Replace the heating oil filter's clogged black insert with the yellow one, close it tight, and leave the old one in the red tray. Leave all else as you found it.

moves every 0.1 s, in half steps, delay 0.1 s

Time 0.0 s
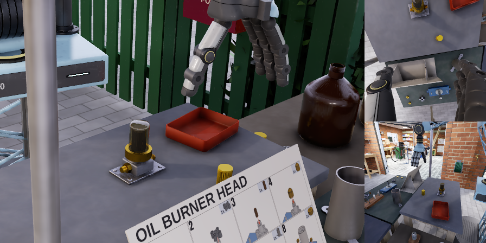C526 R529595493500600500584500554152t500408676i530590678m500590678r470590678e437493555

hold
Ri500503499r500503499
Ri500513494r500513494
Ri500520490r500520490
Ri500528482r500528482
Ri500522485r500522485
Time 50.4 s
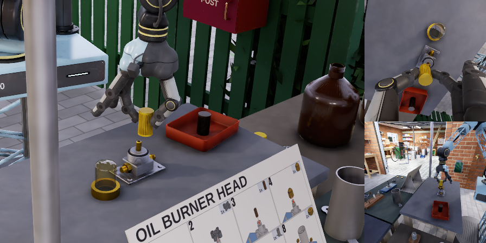C526 R487637536496600501405495532024t500475675i530602674m500522677r470594676e395503525

R492518506
hold
R499500501
hold
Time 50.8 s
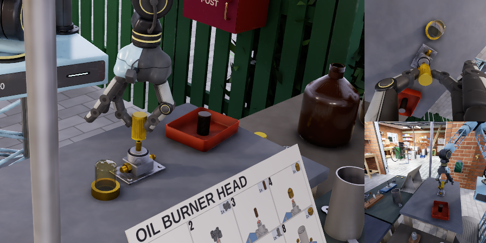C526 R485640537495600502404495528024t500475675i530602674m500522677r470594676e395504524

hold
R500502497
R500506494
R501510496
R501512499
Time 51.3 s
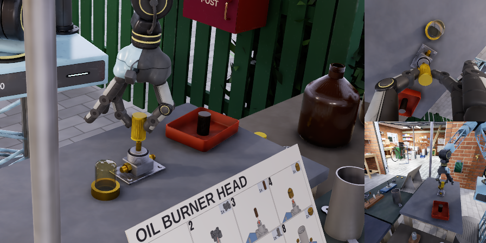C526 R485641537495600502404495529024t500475675i530602674m500522677r470594676e396504523

R500514500
R500514500
R499514499
R497518500
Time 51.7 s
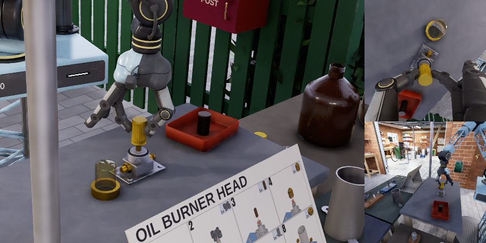C526 R485644537495600502404495529024t500475674i530602674m500522677r470594676e397505522

R499520501
R499518501
R499518501
R497518500
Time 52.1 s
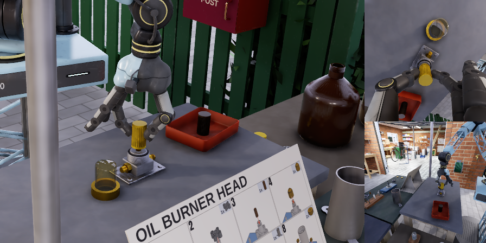C526 R485646536495600502404495529024t500475674i530602674m500522677r470594676e399506521

R499514501
hold
hold
hold
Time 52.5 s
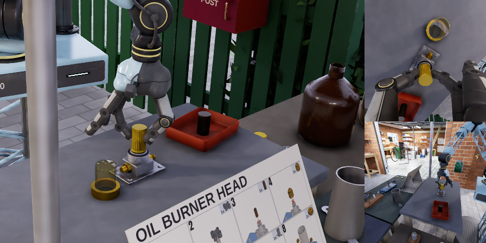C526 R485648536495600502404495529024t500475674i530602674m500522677r470594676e399507520

R499510501
R499514501
R499516501
R497518503
hold
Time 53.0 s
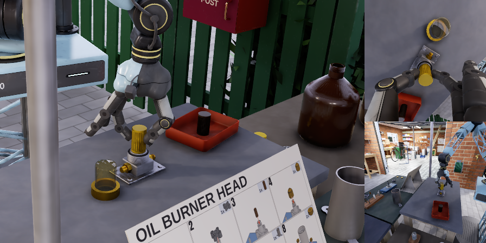C526 R485649536495600501404495529023t500476674i530602674m500523676r470594676e400507520

hold
R497508500
R499502499
R499500499
R499498499
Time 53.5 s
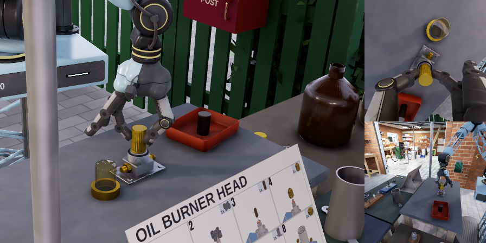C526 R485648536495600502404495529024t500475674i530602674m500522677r470594676e399507520

hold
R499498499
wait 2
Rt500515495i500503498m500477491
R500500500t500501500i500501500m500499500
Rt500499500m500501500
hold
R497502500t500499500
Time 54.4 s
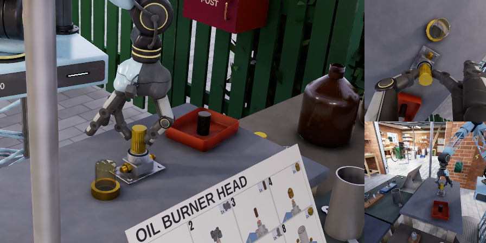C526 R485648536495600502404495529028t500473675i530602674m500525677r470594676e399507520

R497500500m500501500r500502499
R500482500t500495500i500505497m500506500r500507497
R499462499t500489500i500513491m500511500r500515492
R494438492499504499500t500485501i500515489m500513501r500522488
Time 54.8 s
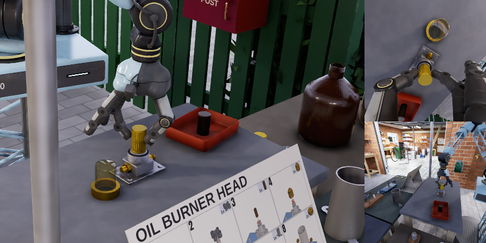C526 R485646536495600502404495529033t500471675i530604673m500527677r470598674e397505522

R486428482500510500500t500489501i500510492m500510501r500517489
R472446456500518500500i500511491r500514490
R456474432500524500500i500509493r500507494
R447498418500526500500r500506495
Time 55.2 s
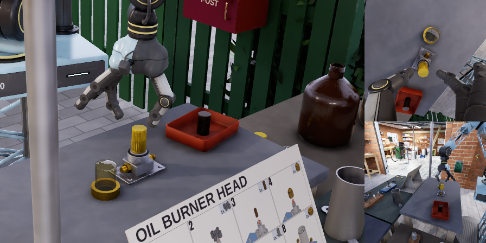C526 R481634530496600501407495537056t500459676i530619662m500539678r470616665e386501528

R447510421500526500500i500504497m500501500
R460534437500526500500r500505496
R472552453500524500500r500505496
R486552477500516500500r500505496
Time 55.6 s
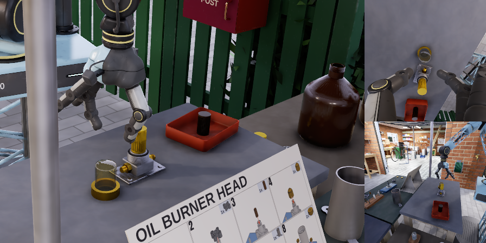C526 R471640514497600503417495555057t500459676i530624658m500539678r470622660e380503526

R494540492499510501500i500501499
R499524499499506501500
R500514500
Ri500502498
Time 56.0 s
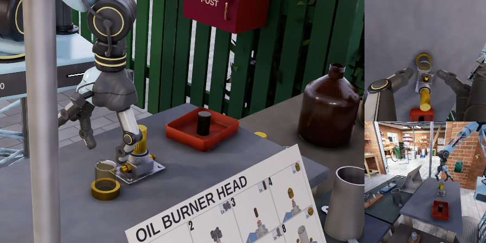C526 R471646513496600503420495560058t500458676i530623658m500539678r470624657e383505523

hold
hold
hold
R499514499
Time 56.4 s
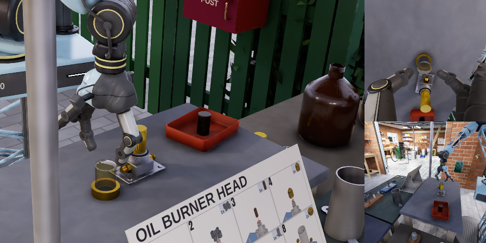C526 R470646513496600503420495560058t500458676i530623659m500539678r470624657e383505523

R499530499
R500546500
R499548501t500502500i500502498m500498500
R499542501t500505500m500495500
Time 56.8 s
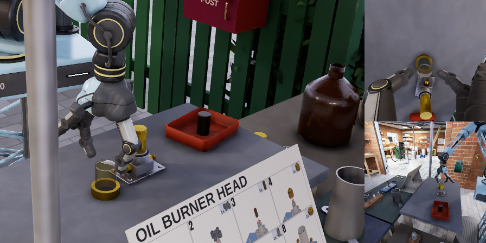C526 R470654513496600503420495560057t500459676i530623659m500539678r470624657e386508519

R500532500t500509500m500491500
R500516500t500511500m500489500
R500504500t500508498i500501499m500488497r500498502
Rt500519495i500498501m500473491r500495504
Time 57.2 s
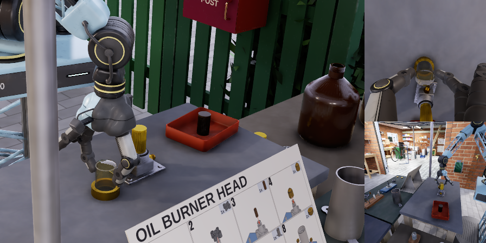C526 R470658513496600503420495560041t500466676i530622659m500531678r470624657e388510516

Rt500528489i500495504m500459481r500493506
Rt500528489i500493506r500493506
Rt500528489i500494505m500460482r500492506
Rt500526491i500495503m500462484r500492506
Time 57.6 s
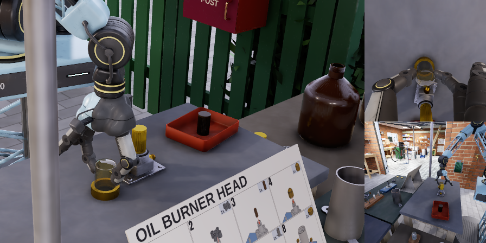C526 R470658513496600503420495560037t500469675i530614666m500529677r470618663e388510517

Ri500495503r500492506
R500498500t500525491m500463484r500492505
R500486500m500463485
R500472500t500524492i500504497m500464485r500497502
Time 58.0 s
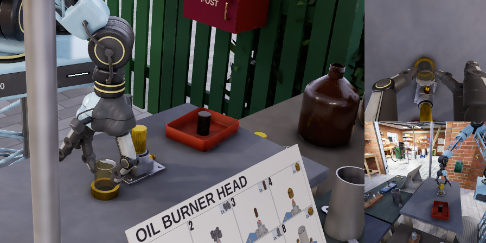C526 R470657513496600503420495560037t500469675i530603673m500529677r470606671e388510517

R499450501500496500500i500505497r500496502
R499430501500490500500r500495503
R500406500500484500500r500497502
R501392501500480500500r500497502e453474547
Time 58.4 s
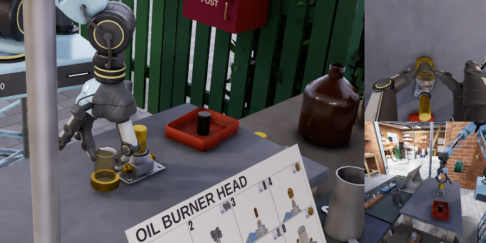C526 R470644513496600502416495554037t500469675i530607671m500529677r470602673e382504525

R509390514500478500500e454480539
R519400533501478501500r500500499e458502511
R537430560501478501500e490508494
R553466579501480501500r500500499
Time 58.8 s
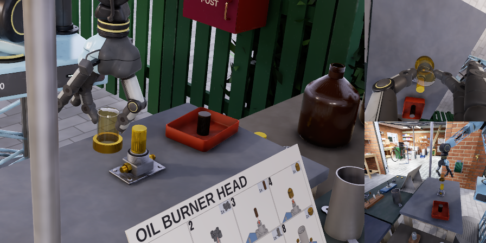C526 R473625518496600502410495543037t500469675i530608670m500529677r470601674e374502530

R559492590500480500500m500465486r500496502
R555506586501482499500r500494503
R536520559501488499500
R519530530503494500500
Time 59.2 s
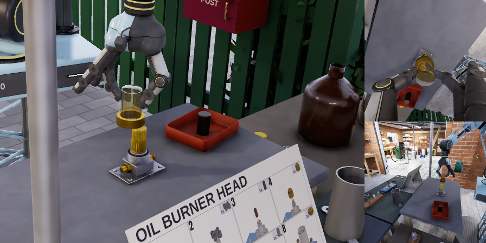C526 R483624535495600501405495530037t500469675i530608670m500529677r470598675e385501529

R508524512r500498501
hold
Rt500523492
hold
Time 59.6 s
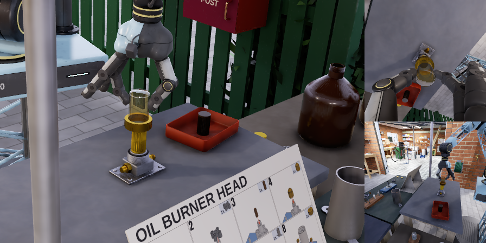C526 R485628537495600502404495529037t500469675i530608670m500529677r470595676e388502527

hold
hold
R501508499
R503520497
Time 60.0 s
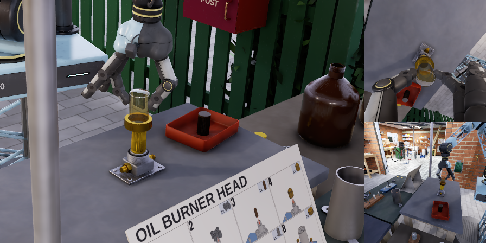C526 R485628537495600502404495529037t500469675i530608670m500529677r470595676e388502526

R501528499500498500500
R501528501
R501536501
R500544500
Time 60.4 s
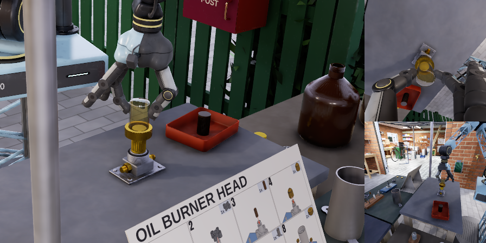C526 R486635537495600502404495528037t500469675i530608670m500529677r470595676e391504523

R500546500
R500540500
R500528500
R500520500
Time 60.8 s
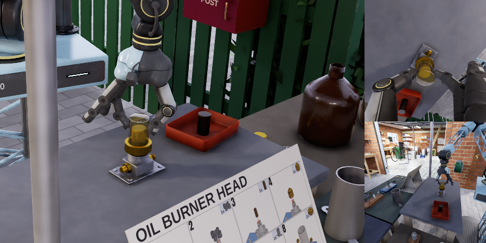C526 R486644537495600502404495528037t500469675i530608670m500529677r470595676e396507520

R499516501
R500514500
R500508500
hold
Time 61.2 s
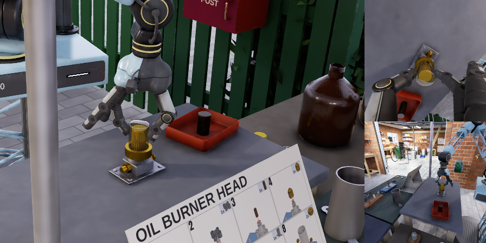C526 R486646537495600502404495528037t500469675i530608670m500529677r470595676e397508519

hold
Rt500512497m500481495
Rt500501500m500499500
Rt500499500m500501500
R500500500
Rt500499500
R500502500m500500499
R497520500498496496500t500495500i500501499m500505500r500502499
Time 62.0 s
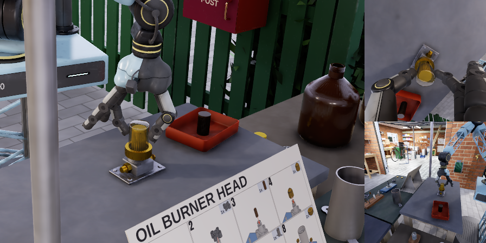C526 R486646537495600502404495528042t500466676i530608670m500531678r470595676e397508519

R497538500497492495500t500490500i500508494m500510500r500515492
R497548500498490493500t500485500i500511492m500513501r500522487
R500542500498492493500t500487500i500511492m500512500r500522486
R497526500t500492500i500507495m500507500r500514489
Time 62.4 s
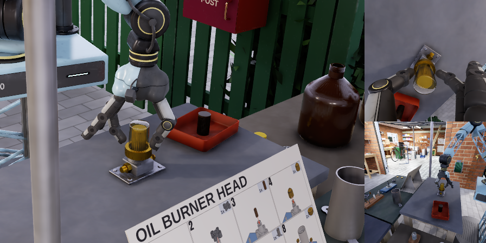C526 R485654537499600500403499523061t500456676i530613667m500541678r470611668e400510516

R499508501t500497500i500505496m500503500r500510492
Ri500505495
Ri500506495r500504496
Rt500502500i500506495m500498500r500501499
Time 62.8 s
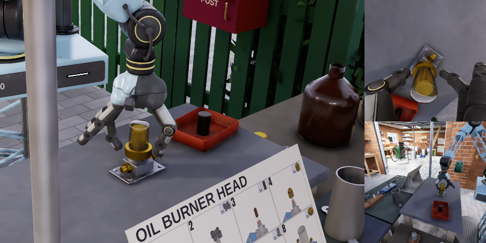C526 R485656537500600500402500522071t500452676i530619662m500546678r470624658e400510516

R500502500t500505500m500495500r500501499
R500504500t500509500m500491500
Rt500511500m500489500
Rt500504500i500501499m500494500r500499501
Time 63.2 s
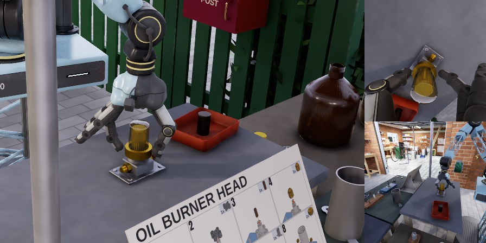C526 R485656537500600500402500522060t500457676i530623659m500540678r470625657e401511516

Rt500513498i500498501m500481496r500494505
Rt500524493i500495504m500466488r500493506
Rt500532490i500493506m500456482r500493506
Rt500530490i500494505m500458482r500492506
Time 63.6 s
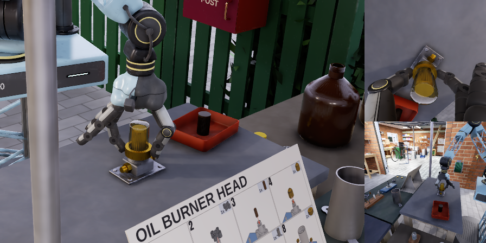C526 R485656537500600500402500522052t500460676i530617664m500535677r470620661e401511516

Rt500532490i500495504m500457482r500492506
Rt500531491i500495503m500458483r500492506
R499498499500502500500t500529492i500496503m500460485r500492505
R497498500500514500500t500527493m500463487r500492505
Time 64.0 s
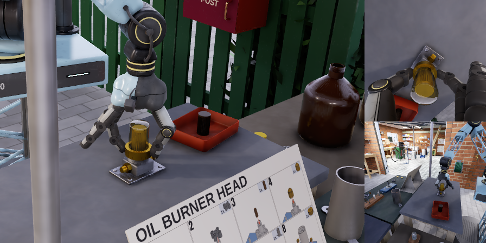C526 R485656537500600500402500522051t500461675i530609670m500535677r470611668e401511516

R497498500500532500500t500525493i500501499m500465488r500493504
R499500501500560500500t500524494m500467489r500493504
R499500501500586500500t500523494m500468490r500494503
R500500500500600500500m500469490r500495502
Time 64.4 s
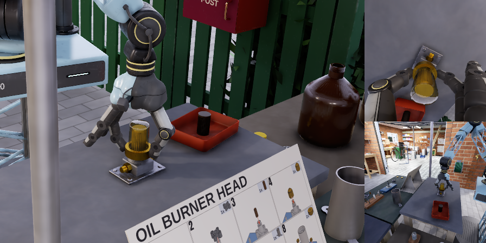C526 R485656537500600500413500550051t500460675i530604672m500535677r470602673e404505522

R500500500500604500500r500496502
R500500500501606499500t500522494r500496502
R500500500501606499500
R500500500500606500500
